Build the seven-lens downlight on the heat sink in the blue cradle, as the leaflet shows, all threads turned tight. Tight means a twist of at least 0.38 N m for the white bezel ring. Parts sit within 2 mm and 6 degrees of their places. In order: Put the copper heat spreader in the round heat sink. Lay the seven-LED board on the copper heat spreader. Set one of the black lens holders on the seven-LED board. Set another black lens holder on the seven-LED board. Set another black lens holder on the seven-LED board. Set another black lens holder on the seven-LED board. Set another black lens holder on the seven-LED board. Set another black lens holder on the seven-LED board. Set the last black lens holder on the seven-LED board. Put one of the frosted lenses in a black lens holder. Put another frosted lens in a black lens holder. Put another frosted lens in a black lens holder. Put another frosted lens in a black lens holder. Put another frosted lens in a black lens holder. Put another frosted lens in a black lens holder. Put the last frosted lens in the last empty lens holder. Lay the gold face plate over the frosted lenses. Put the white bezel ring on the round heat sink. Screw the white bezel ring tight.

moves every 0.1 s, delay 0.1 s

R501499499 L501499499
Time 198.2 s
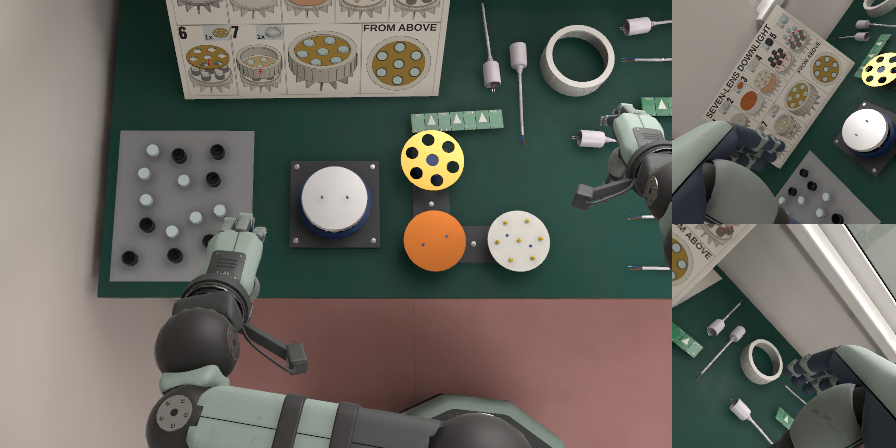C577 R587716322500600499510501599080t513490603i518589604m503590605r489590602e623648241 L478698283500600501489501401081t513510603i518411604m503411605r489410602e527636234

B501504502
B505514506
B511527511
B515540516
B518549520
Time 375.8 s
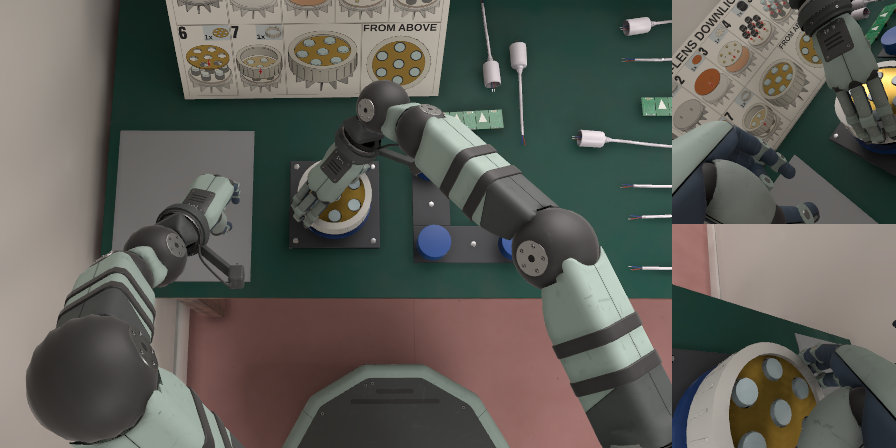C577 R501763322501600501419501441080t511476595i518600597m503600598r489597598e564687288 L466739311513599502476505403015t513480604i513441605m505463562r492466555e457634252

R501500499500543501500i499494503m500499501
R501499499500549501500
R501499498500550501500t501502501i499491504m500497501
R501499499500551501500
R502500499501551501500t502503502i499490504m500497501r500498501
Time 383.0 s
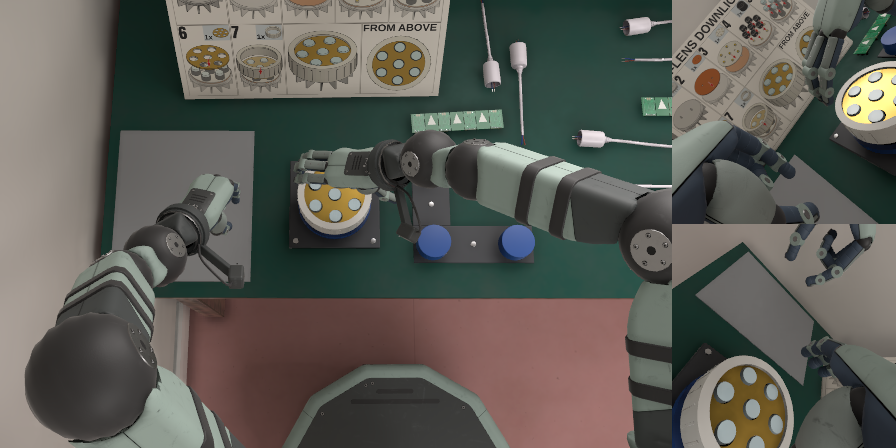C577 R508747319500600500406500533080t513469589i518611589m503611591r490611588e582657282 L465739311513599502475505403015t513480604i513441605m505463562r492466555e457634252

R528476490500528501500
R522481493500522500500
R515487495500516500500
R508493497500508500500
R504497498500503500500
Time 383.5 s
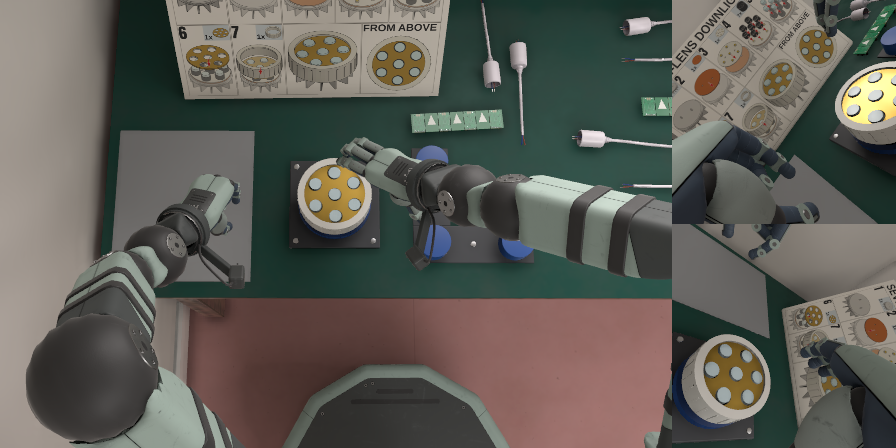C577 R518738316500600501423499564080t513469589i518610590m503611591r490611588e588647275 L465739311513599502476505403015t513480604i513441605m505463562r492466555e457634252

hold
hold
hold
hold
hold
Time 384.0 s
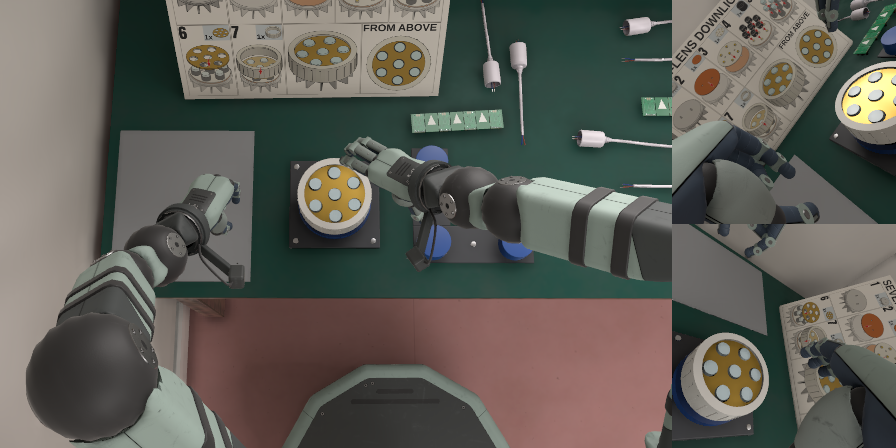C577 R518738316500600501423499564080t513469589i518610590m503611591r490611588e588646275 L465739311513599502476505403015t513480604i513441605m505463562r492466555e457634252

hold
hold
hold
hold
hold
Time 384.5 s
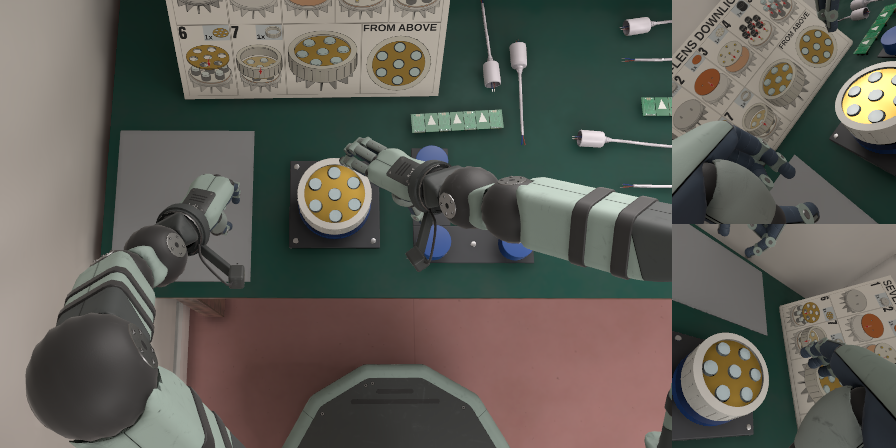C577 R518738316500600501423499564080t513469589i518610590m503611591r490611588e588646275 L465739311513599502476505403015t513480604i513441605m505463562r492466555e457634252

done
